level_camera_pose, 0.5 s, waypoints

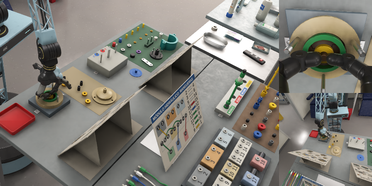R -251 1181 1200, 0 100 0, 56 0 83, 7, tips 0 -19 158, 30 110 169, 0 12 160, -30 111 167. Base. Camera 1239, 12 67 74, 98 -18 0
R437795550500600500556500583007t500500500i500500500m500500500r500500500 B500500500

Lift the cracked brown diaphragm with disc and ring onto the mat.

R437787550500600500556500583000t500511494i500499500m500483489r500485508
